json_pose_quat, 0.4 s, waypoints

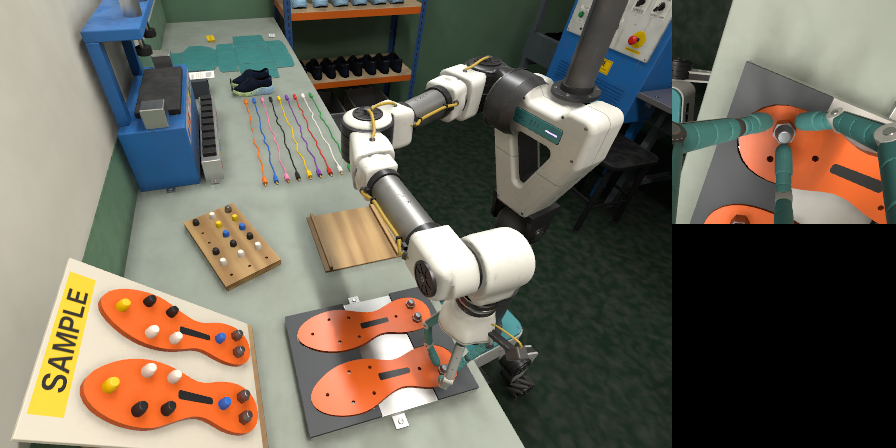R 445 249 876, 0 0 -100, 95 -31 1, 22, tips 0 -18 200, 15 9 200, -16 9 199. Base. Camera 777 452 1529, -34 -66 -67, -90 44 2
{"arm": {"position": [0.445, 0.249, 0.876], "rotation": [0.002, 0.808, 0.589, 0.002], "gripper": 0.022, "thumb": [0.000, -0.018, 0.200], "index": [0.015, 0.009, 0.200], "middle": [-0.016, 0.009, 0.199]}, "base": [0.000, 0.000, 0.000]}

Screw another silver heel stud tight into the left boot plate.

{"arm": {"position": [0.445, 0.249, 0.877], "rotation": [0.000, 0.429, 0.903, 0.002], "middle": [-0.015, 0.009, 0.199]}}
